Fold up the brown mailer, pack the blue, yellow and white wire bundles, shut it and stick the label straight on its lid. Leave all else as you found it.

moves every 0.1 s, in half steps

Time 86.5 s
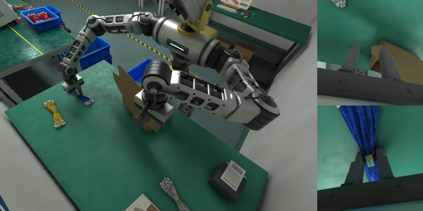C553 R390697409500600500448500415023e423608463 L506615315500600500422500562035e575579310

R500458500 L521480527e518472505
R500418500 L543458554e538456508
R500400502 L555450565e541450512
R502410500 L549456559e537460512
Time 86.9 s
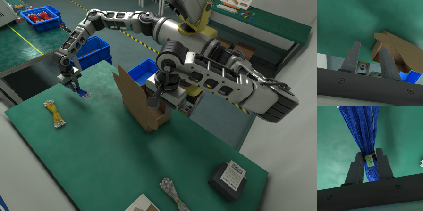C553 R389680409500600499448499415023e423603468 L515607326500600499422500562035e582572312

R500446500 L528474536
hold
hold
L500500500
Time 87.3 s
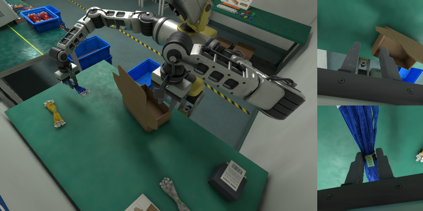C553 R389676409500600500448500415023e424600470 L517605329500600499422500562035e584569312

hold
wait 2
L500498500
hold
hold
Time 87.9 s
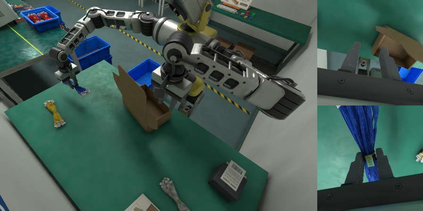C553 R389676409500600500448500415023e424600469 L517605329500600500422500562035e584569312

hold
B496500497
B485500490
R502500502 B471501481
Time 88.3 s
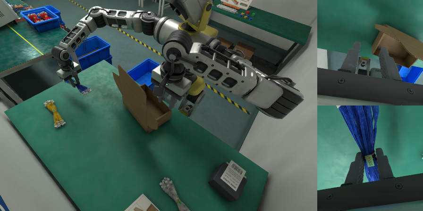C553 R392676415500600500446500416023e426600473 L518605333500600500423500564035e584569314

B458501472
R502498504 B448501466
B444502462
R500498502 L500500502 B444502462
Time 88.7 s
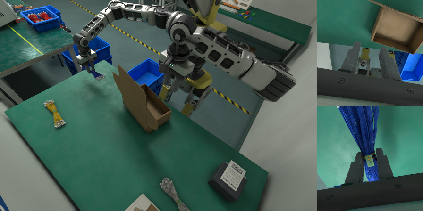C553 R407676450500600500437500422023e445601501 L523605354500600499431501572035e587569327

B449502465
B458501472
B471501480
B485500490
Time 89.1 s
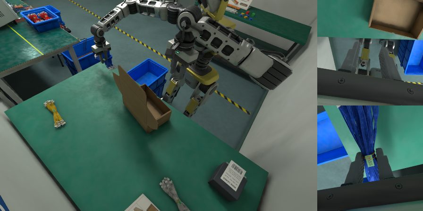C553 R420676474500600499431499427023e465600525 L529604370500600499436501577035e590569338

R498502494 L498502496
R498502496
hold
hold
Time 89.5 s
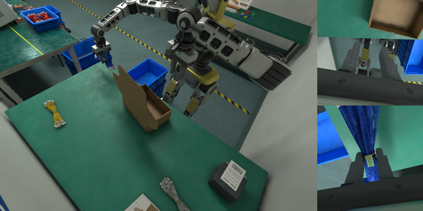C553 R420676473500600500431500427023e466601525 L529605369500600500436500577035e591569339

hold
hold
R504498494
R532492468500502502500
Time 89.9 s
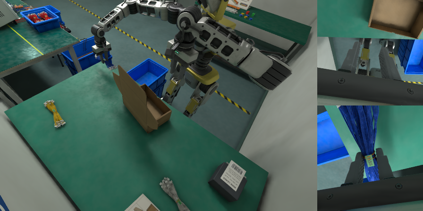C553 R421676472500600500431500428023e466601525 L529605369500600500436500577035e591569339

R559484439498502502500
R570480426498502502500
R572480424498504502500
R572482426498504502500
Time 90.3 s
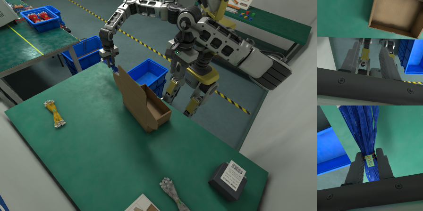C553 R437672456498600498429497429023e465600523 L529605369500600500436500577035e591569339

R572482426498504502500e486496465
R572482426498504502500e484494457
R570482424498504502500e485500451
R570484424496504502500e485502443
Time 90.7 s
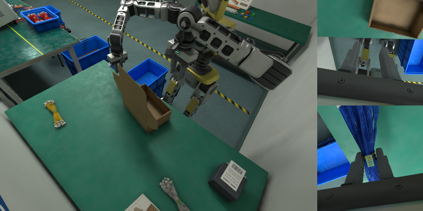C553 R453668439496600497427495431023e461600513 L529605369500600499436500577035e591569339

R570488424496504502500e485500435
R570490424496506504500
R570492422496506504500
R570496420496504502500
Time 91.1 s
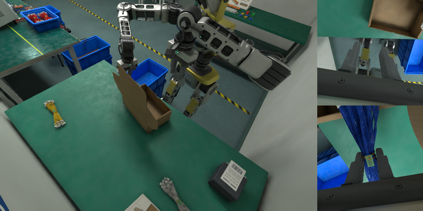C553 R468666422493600494425491434023e459601497 L529605369500600500436501577035e591570339

R568498421498504502500
R566500419498504502500
R566500417
R564500419
